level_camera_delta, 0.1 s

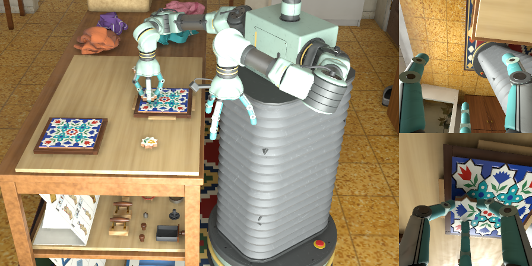R -182 963 1767, 0 100 0, 91 0 -42, 47, tips 0 -30 147, 28 16 146, -28 16 146. L 81 794 1299, 0 100 0, -56 0 83, 142, tips 0 82 147, 71 -41 147, -71 -41 147. Base. Camera 1018, 1 54 84, 100 -1 0

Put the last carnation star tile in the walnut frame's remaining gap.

R499505501500502500485t500508497i497495498m505493498 L500500500 B500500500
